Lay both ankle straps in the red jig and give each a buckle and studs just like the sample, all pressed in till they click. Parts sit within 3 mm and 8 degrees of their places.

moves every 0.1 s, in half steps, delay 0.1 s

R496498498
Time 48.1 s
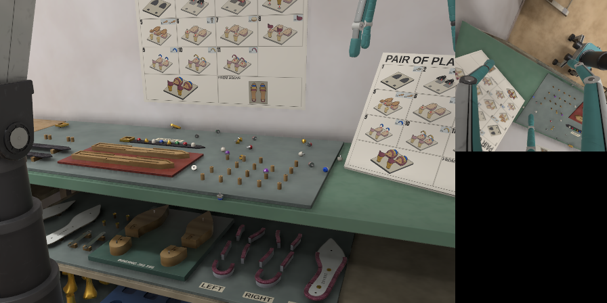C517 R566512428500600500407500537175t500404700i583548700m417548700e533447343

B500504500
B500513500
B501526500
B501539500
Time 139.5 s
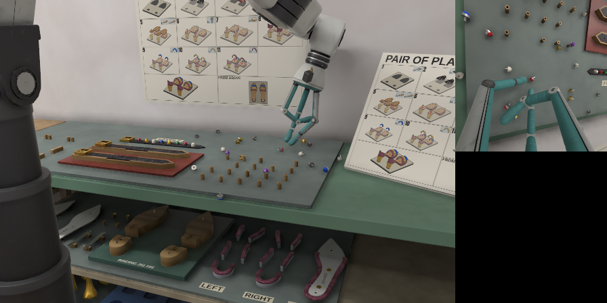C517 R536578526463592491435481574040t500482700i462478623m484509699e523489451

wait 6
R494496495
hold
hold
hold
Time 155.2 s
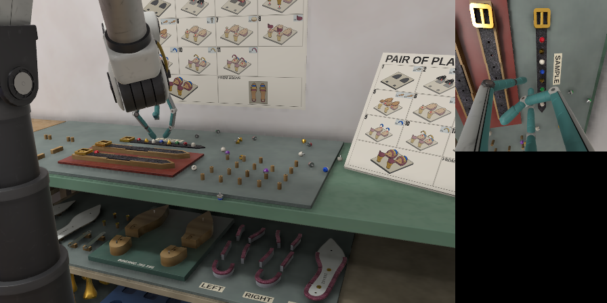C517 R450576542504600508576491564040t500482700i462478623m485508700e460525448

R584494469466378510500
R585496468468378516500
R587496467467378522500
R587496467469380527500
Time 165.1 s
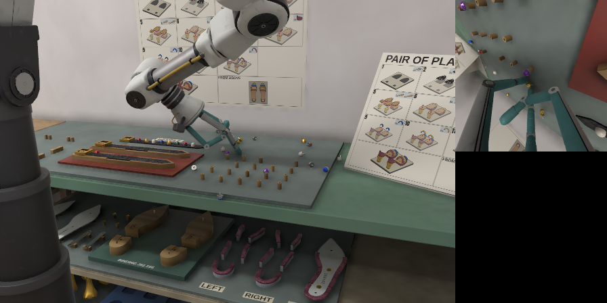C517 R501585522568572514448535578039t500483699i462478623m485508700e513493458

Rm500501500
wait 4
R498496499
hold
hold
R496484498
R498472499502502501500
R500464500504512511500e522478495
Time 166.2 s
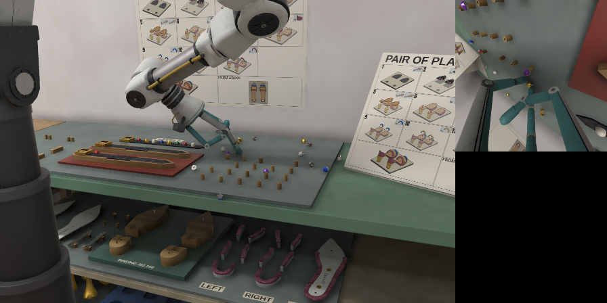C517 R501585522568572514448535578040t500482699i462478623m485509700e514493457

R504462502509524522500
R508462506514548540500
R511464510517568553500
R514468513515584561500
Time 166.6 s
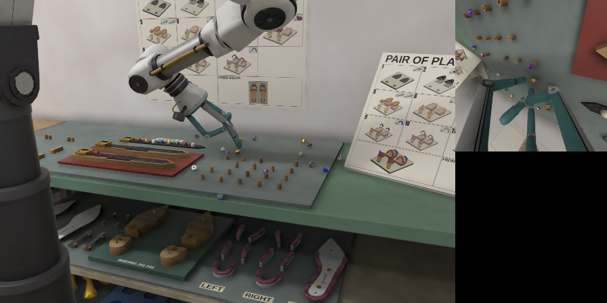C517 R501580522562578509454527584040t500482699i462478623m485509700e518490456

R515474514511590561500e531490473
R514484511504582551500e519492483
R509494509499566539500
R505500504498542523500
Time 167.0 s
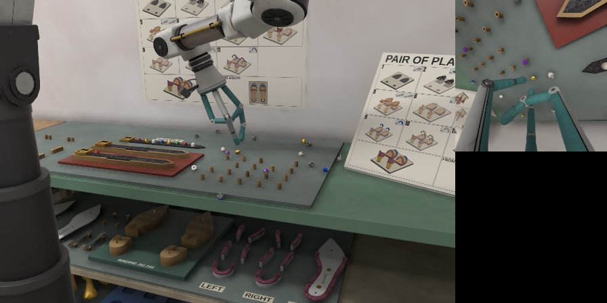C517 R502577523534594492492512599040t500482699i462478623m485509700e523489451

R499500502
hold
hold
hold
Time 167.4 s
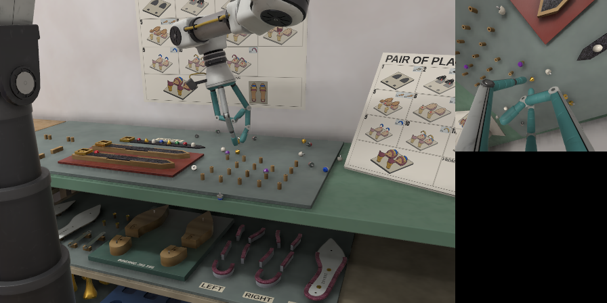C517 R502577523522597485509513599040t500482699i462478623m485509700e523489451

hold
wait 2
R503502495516500521500
R509508491530502543500
R519512485544504561500
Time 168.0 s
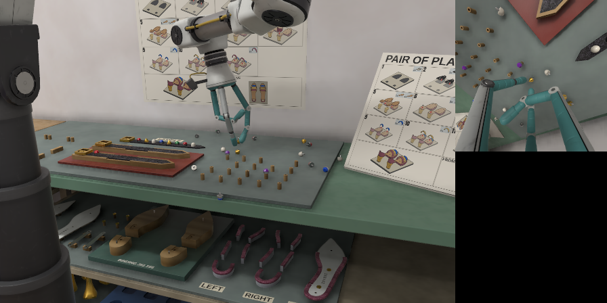C517 R502578523517598489508510599040t500482699i462478623m485509700e524489450

R519514485546506565500
R513516491535504548500
R504518497
R496516503508500511500
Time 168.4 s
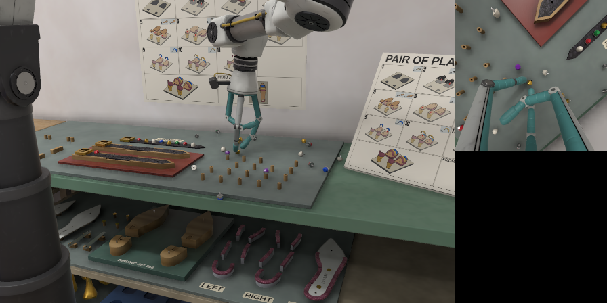C517 R503581523485598510510492599040t500482699i462478623m485509700e536490430

R492514503
R495508502
hold
hold
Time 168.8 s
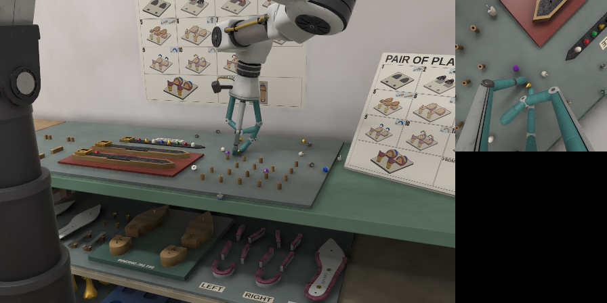C517 R502583523483598512511490599040t500482699i462478623m485509700e536492428

hold
Rm500500499
Rm499500499
Rt500502501m503498500
Rm502499501
Rm502499501
Rt500503500m503498500
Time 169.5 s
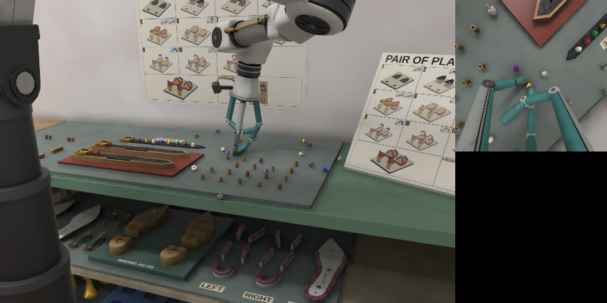C517 R502583523483598512511490599038t500483700i462478623m487508700e536492427

Rt500504500m503498500
Rt500504499m503498499
Rt500505499
Rt500506498m504497499
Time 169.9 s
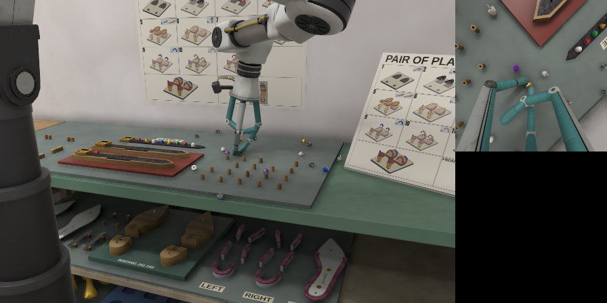C517 R502583523483598512511490599035t500486700i462478623m489507700e536492428

Rt500506498
Rm503496499
Rm503494498
Rt500504499
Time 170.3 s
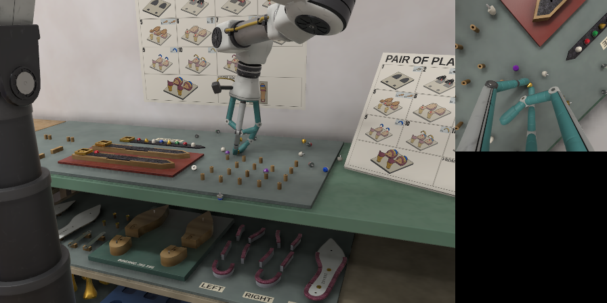C517 R502583523483598512511490599033t500489699i462478623m489508700e536492427

Rt500503500
hold
R496496498500502500500
R489486499497508501500
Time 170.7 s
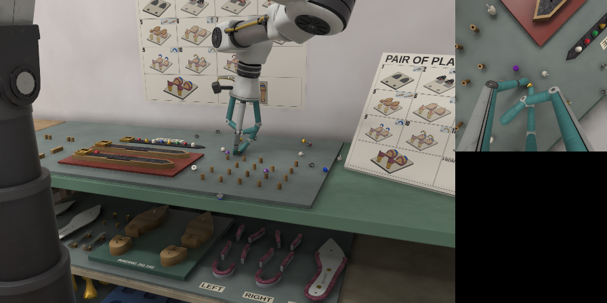C517 R502583523483598512511490599033t500488700i462478623m489507700e536492427

R477478498493518505500
R450468498483536512500e493496523
R423466494472554516500
R399468493463566517500
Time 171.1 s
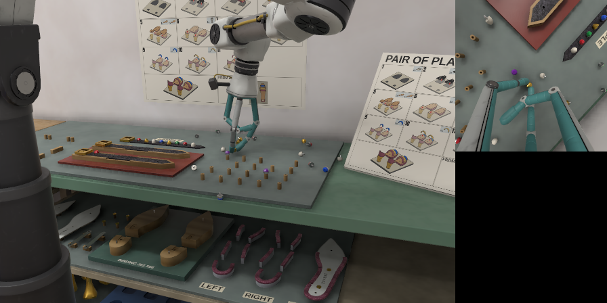C517 R499581523481598510519494598033t500488700i462478623m488507700e536492428

R385474491458572517500
R376480491457574515500
R372484489455574514500
R370486488453574510500
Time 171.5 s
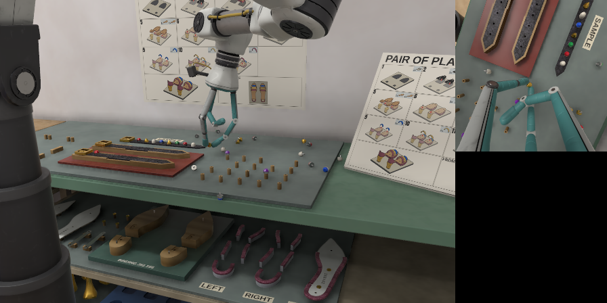C517 R482577521474596498554516583033t500488700i462478623m488507700e530494436

R370490488452572508500e446524552
R367492489451570505500
R367494489450570502500
R370496488448568502500
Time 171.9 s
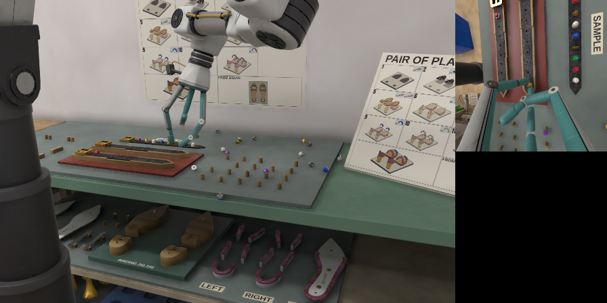C517 R461575518465593485579537548033t500488700i462478623m488507700e521498444

R370498488447568499500
R370502488446568496500
R373506487445566493500
R384510488446560492500
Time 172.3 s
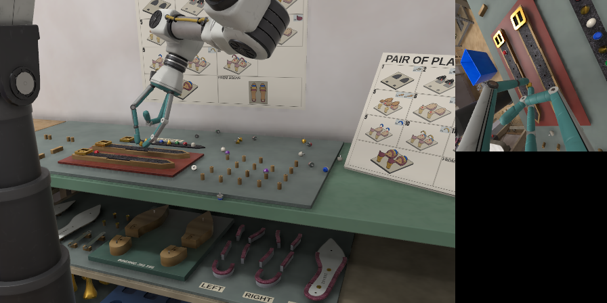C517 R440574515458587474589545504033t500488700i462478623m488507700e510503452

R401512490451554492500
R426514493461540492500
R450516493474526494500
R473512496
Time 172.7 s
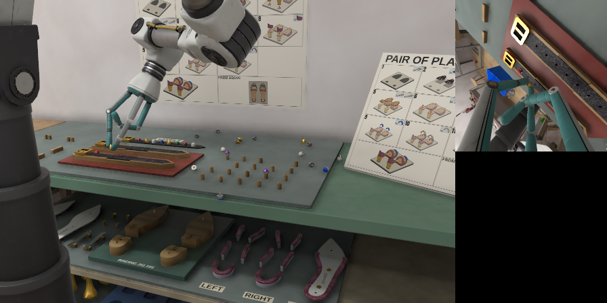C517 R423576513452580464586536465033t500488700i462478623m488507700e498507457

R486506497494506499500
R494502499e501496503
hold
hold
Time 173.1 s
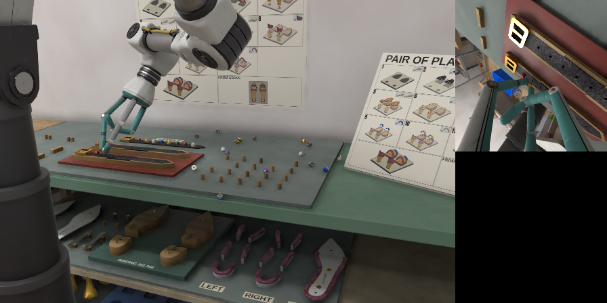C517 R420578512451578462585532458033t500488700i462478623m488507700e495508458

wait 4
R498500499
R501500498
hold
R501500498
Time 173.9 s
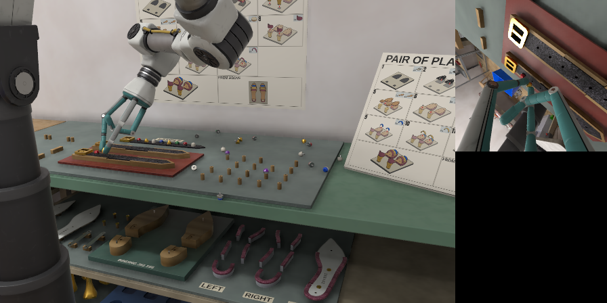C517 R420578512451578462585532457033t500488700i462478623m488507700e495507458

R498502499
R498504499
R496504498
R496504498
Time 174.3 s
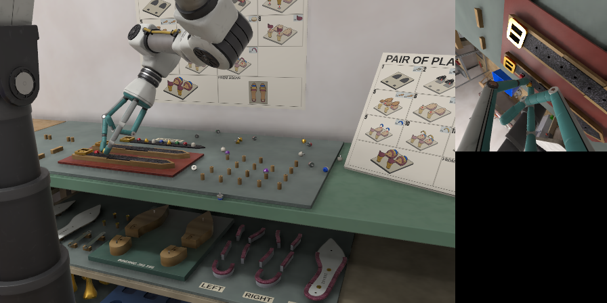C517 R420579512451578462585532457033t500488700i462478623m488507700e495507458

R496504498
hold
hold
hold
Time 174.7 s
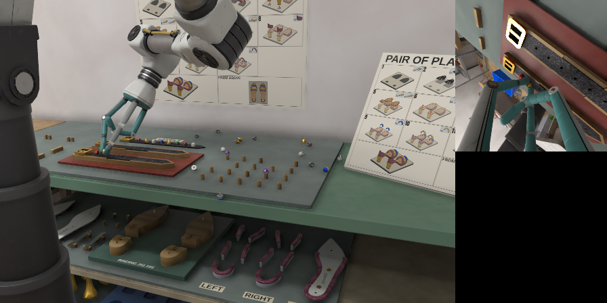C517 R420579512451578462585532458034t500488700i462478623m488506700e495508458

R498500499
hold
hold
hold
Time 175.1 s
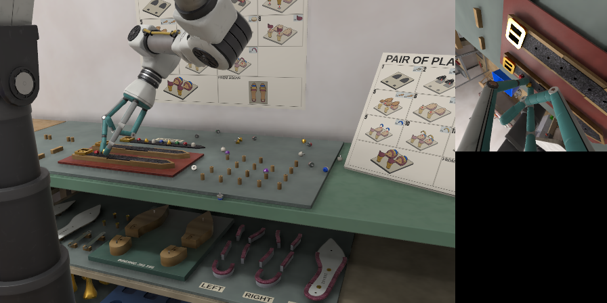C517 R420579513451578462585532458034t500488700i462478623m488506700e495508458

R498502499
hold
hold
hold
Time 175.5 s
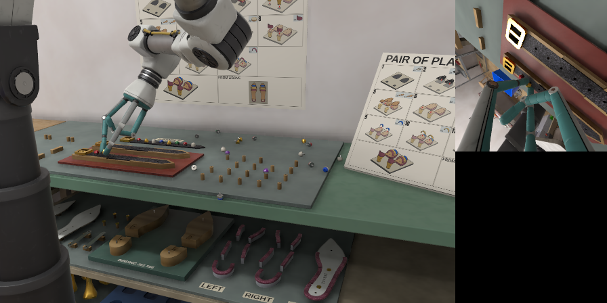C517 R420579513451578462585533458034t500488700i462478623m487506700e495508458

hold
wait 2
R496498498
R496496498
R497494496
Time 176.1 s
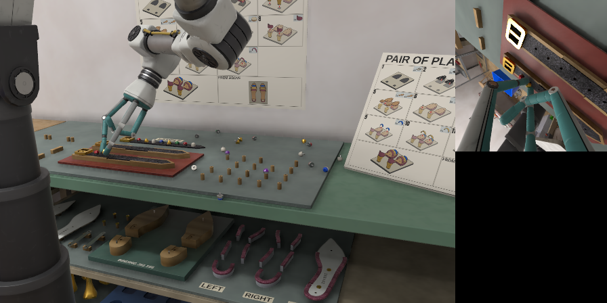C517 R420579513451578462585533458034t500488700i462478623m487506700e495507458

R499492497
hold
hold
hold
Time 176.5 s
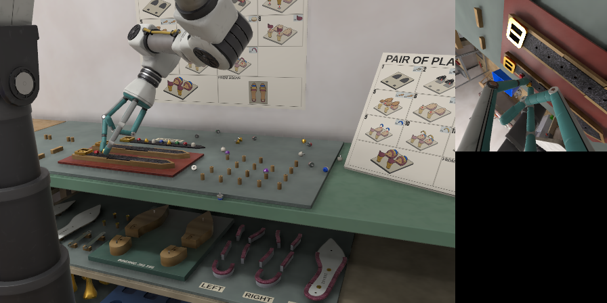C517 R420578512451578462585532457033t500488700i462478623m488506700e495507458

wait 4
R496498498499502502500
R496500498497502501500
R496502498
R496504498
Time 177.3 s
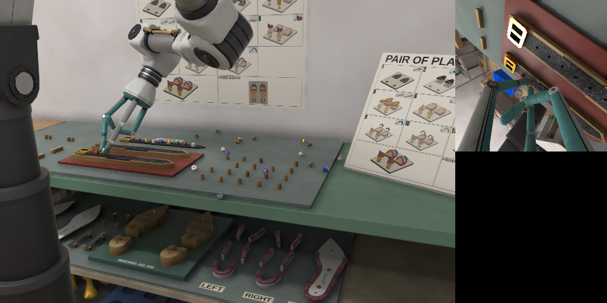C517 R420578512450578462584533457033t500488700i462478623m488506700e495508458

R496504498
R498504499
R498504499
R498502499
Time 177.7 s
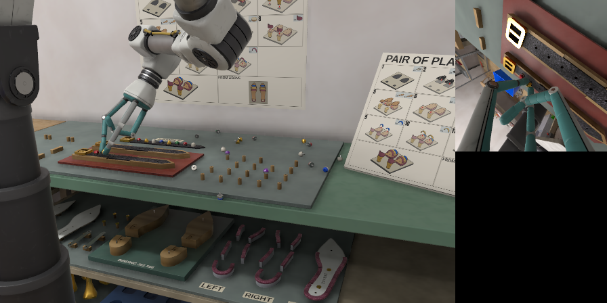C517 R420579512450577461584532456034t500488700i462478623m488506700e495508458

hold
hold
hold
hold
hold
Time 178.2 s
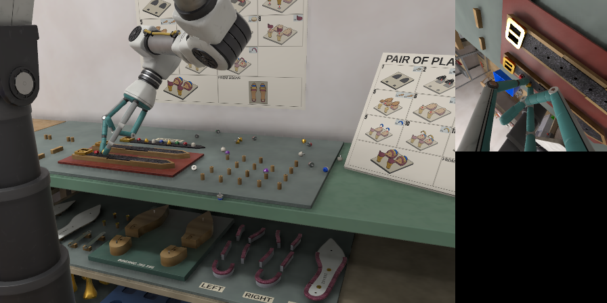C517 R420579512450577461584532456034t500488700i462478623m487506700e495508458

hold
R499502497
hold
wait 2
R496502498
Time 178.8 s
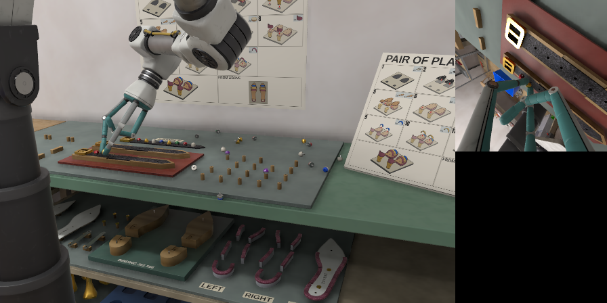C517 R420579512450577461584532456034t500488700i462478623m487505700e495508458

hold
hold
R498498499
R499496497
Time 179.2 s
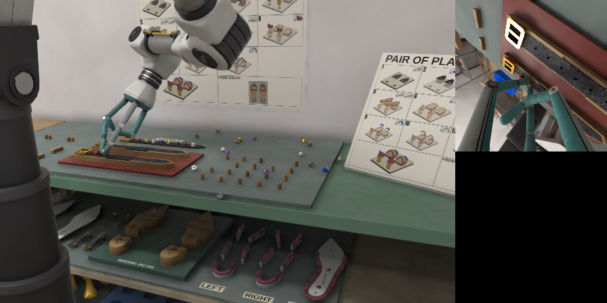C517 R420579512450577461584532456034t500488700i462478623m487505700e495508458

R499494497
R498494499
R496494498
hold
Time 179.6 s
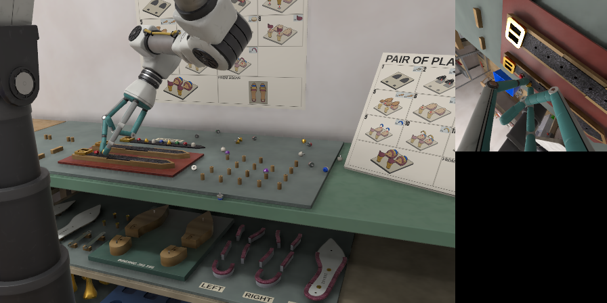C517 R420579512450577461584532456034t500488700i462478623m487506700e495508458

hold
hold
R498498499
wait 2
R500498500
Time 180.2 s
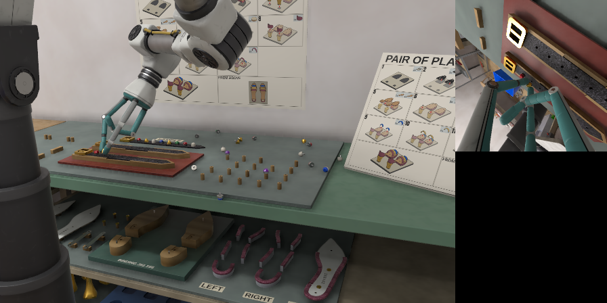C517 R420578512450577461584532456034t500488700i462478623m487506700e495508458

R503498499
hold
hold
R498500499
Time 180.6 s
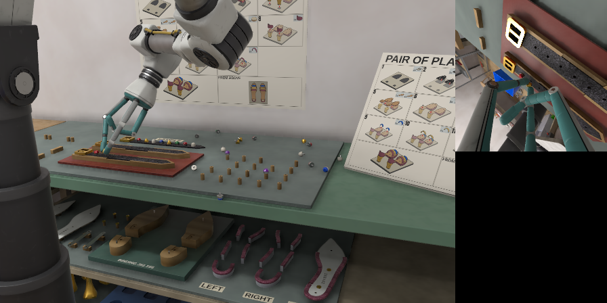C517 R420578512450577461584532456033t500488700i462478623m487506700e495508458

R498502499
R498504499
R498506499
hold
hold
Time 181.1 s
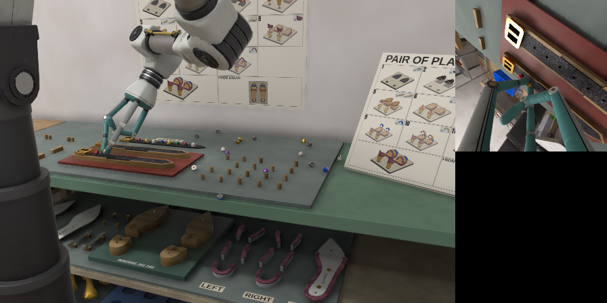C517 R420579512450577461584532456034t500488700i462478623m487506700e495508458

hold
hold
hold
hold
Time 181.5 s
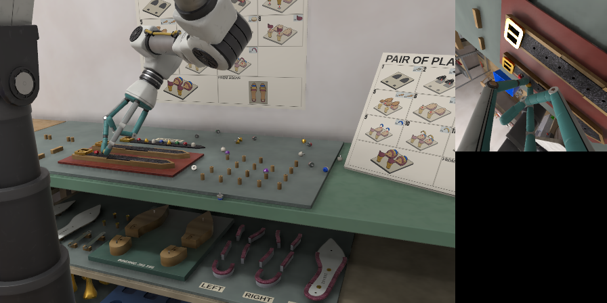C517 R420579512450577461584532456034t500488700i462478623m487505700e495508458

Rt500498499m497502500
Rm498501500
Rm498501499
Rt500497500m499501500
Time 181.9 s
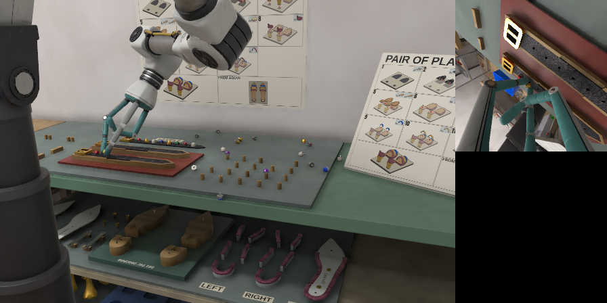C517 R421580512450577461584532456037t500486699i462478623m485506700e495508458

Rt500496500m499500500
Rt500496501m500500501
Rt500498500m501501500
hold
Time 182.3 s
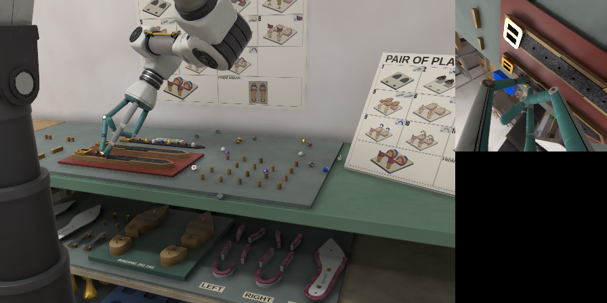C517 R420580512450577461584532456040t500482700i462478623m484507700e495508458

Rm500502500
Rm500501500
Rt500501500
hold
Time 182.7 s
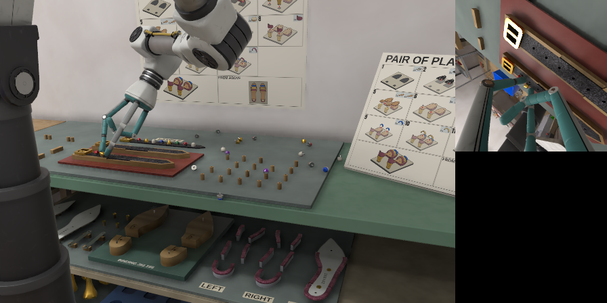C517 R420580512450577461584532456040t500482699i462478623m485508700e495508458

hold
hold
hold
hold
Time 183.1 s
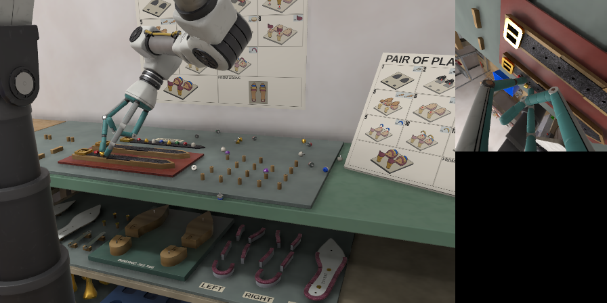C517 R420580512450577461584532456039t500483699i462478623m485508700e495508458

hold
hold
R496486498
R496474498502498501500
R496470498514482509500
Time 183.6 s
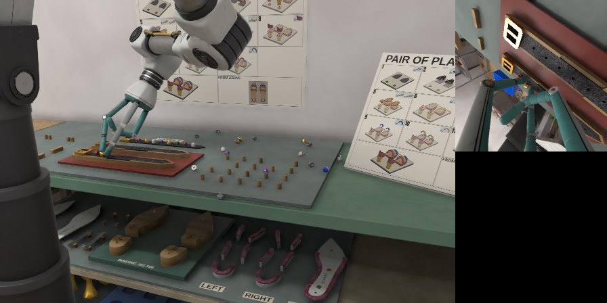C517 R420579512450577461584532456039t500483699i462478623m485508700e495508458

R496474498527462518500
R496482498545436526500
R497486496558416532500
R497488496567402537500
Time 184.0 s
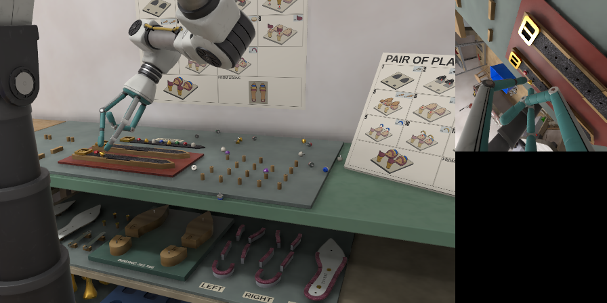C517 R420575512450578462587543475039t500483699i462478623m485508700e497507458

R495488496568396538500e518488500
R495490496568394539500
R494490495568394538500
R495492496568392538500
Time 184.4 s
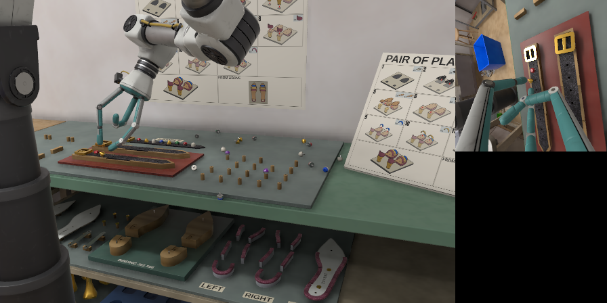C517 R420574512454582465572557540039t500483699i462478623m485508700e499506457

R495492493568390535500
R495492496566390534500
R494492495564388533500
R495492496562388532500
